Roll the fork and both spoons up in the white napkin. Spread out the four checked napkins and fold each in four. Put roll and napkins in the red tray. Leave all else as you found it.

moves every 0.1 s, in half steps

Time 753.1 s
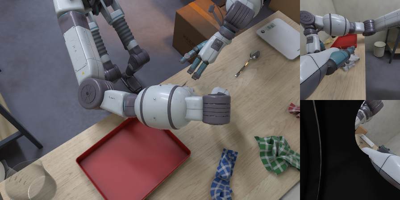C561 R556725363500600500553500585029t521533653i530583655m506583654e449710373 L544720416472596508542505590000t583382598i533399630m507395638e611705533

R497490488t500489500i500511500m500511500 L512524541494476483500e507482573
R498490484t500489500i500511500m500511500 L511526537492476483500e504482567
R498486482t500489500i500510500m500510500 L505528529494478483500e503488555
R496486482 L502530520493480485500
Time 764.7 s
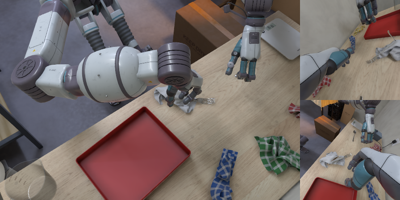C561 R520689355478596485581527552034t521531653i530585654m506586654e411669362 L583705401502600498501502600000t583382598i533399630m507395638e613690531

R464490515497508508500 L542476528504476502500
R481496508499504506500 L523488514502486500500
hold
L500500498
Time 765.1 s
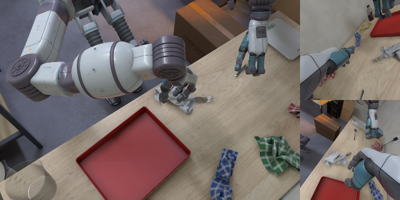C561 R515688358473595484582531549034t521531653i530585654m506585654e407668362 L588702405500600500490500599000t583382598i533399630m507395638e613688535

R500500500500500500500
hold
hold
hold
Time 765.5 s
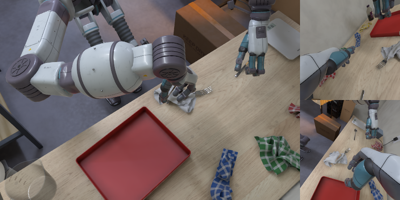C561 R515688358474595484582531549034t521531653i530585654m506585654e407668362 L588701405501600500490500599000t583382598i533399630m507395638e613688534

hold
hold
hold
hold
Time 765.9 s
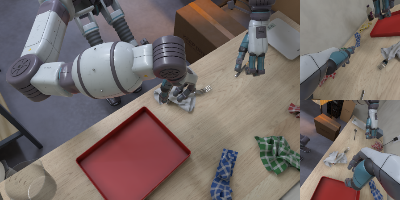C561 R515688358474595484582531549034t521531653i530585654m506585654e407668362 L588701404501600500490500599000t583382598i533399630m507395638e613688534

hold
hold
hold
hold
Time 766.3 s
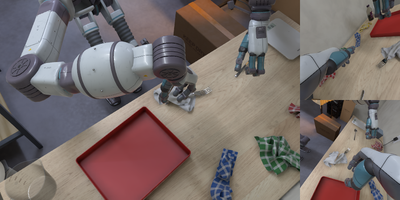C561 R515688358474595484582531549034t521531653i530585654m506585654e407668362 L588701404501600500490500599000t583382598i533399630m507395638e613688534

hold
hold
hold
hold
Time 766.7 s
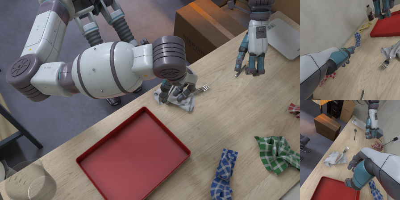C561 R515688358474595484582531549034t521531653i530585654m506585654e407668362 L588701404501600500490500599000t583382598i533399630m507395638e613688534

hold
hold
hold
hold
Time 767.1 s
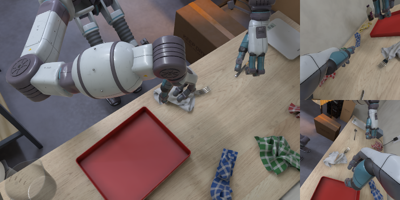C561 R515688358474595484582531549034t521531653i530585654m506585654e407668362 L588701404501600500490500599000t583382598i533399630m507395638e613688534

hold
hold
hold
hold
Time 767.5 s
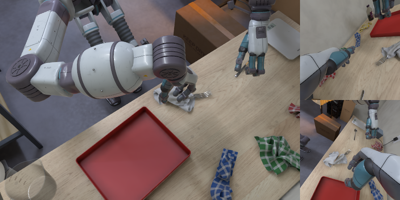C561 R515688358474595484582531549034t521531653i530585654m506585654e407668362 L588701404501600500490500599000t583382598i533399630m507395638e613688534

hold
hold
hold
hold
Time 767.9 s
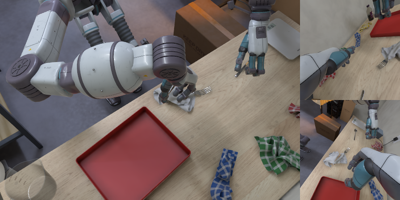C561 R515688358474595484582531549034t521531653i530585654m506585654e407668362 L588701404501600500490500599000t583382598i533399630m507395638e613688534

hold
hold
hold
hold
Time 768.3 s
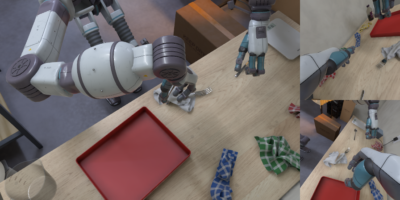C561 R515688358474595484582531549034t521531653i530585654m506585654e407668362 L588701404501600500490500599000t583382598i533399630m507395638e613688534

hold
hold
hold
hold
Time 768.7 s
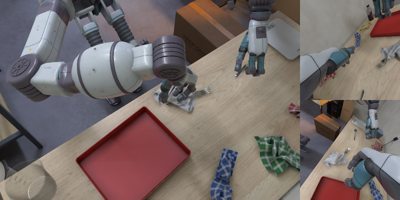C561 R515688358474595484582531549034t521531653i530585654m506585654e407668362 L588701404501600500490500599000t583382598i533399630m507395638e613688534

hold
hold
hold
hold
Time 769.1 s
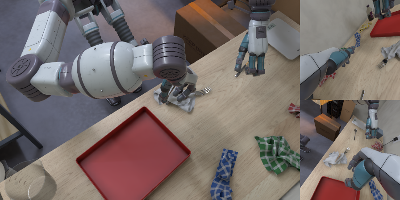C561 R515688358474595484582531549034t521531653i530585654m506585654e407668362 L588701404501600500490500599000t583382598i533399630m507395638e613688534

hold
hold
hold
hold
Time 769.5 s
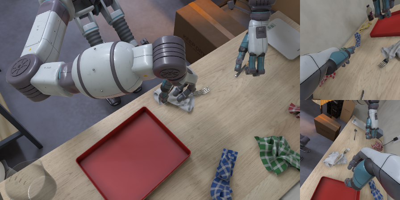C561 R515688358474595484582531549034t521531653i530585654m506585654e407668362 L588701404501600500490500599000t583382598i533399630m507395638e613688534

hold
hold
hold
hold
